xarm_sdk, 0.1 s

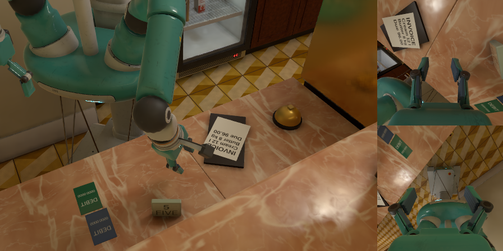R 504 44 258, 0 0 -100, 0 -100 0, 96. L 457 435 92, -36 18 -92, 89 -21 -39, 48. Camera 1018 578 785, -69 -16 -71, -25 97 2
right.set_servo_cartesian([504.3, 43.9, 257.7, -180.0, 0.0, 0.0])
right.set_gripper_position(850)
left.set_servo_cartesian([457.3, 434.8, 92.4, -156.8, -4.7, 74.5])
left.set_gripper_position(425)

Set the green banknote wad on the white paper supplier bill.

right.set_servo_cartesian([504.3, 43.8, 257.7, -180.0, 0.0, 0.0])
left.set_servo_cartesian([484.9, 431.8, 92.0, -162.9, -4.9, 82.5])
